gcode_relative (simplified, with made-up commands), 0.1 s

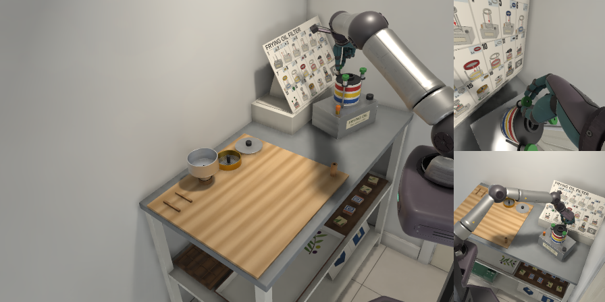R 448 -618 1111, -1 1 -100, -4 -100 -1, 24, tips 16 29 124, 24 68 125, 6 68 124, -10 41 59, -22 39 54. Base. Camera 198 854 1769, 39 -71 -59, -90 -42 -8

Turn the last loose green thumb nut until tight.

G91 G1 X-0.1 Y0.4 Z0.0 A0.0 B0.0 C8.6 S24.4
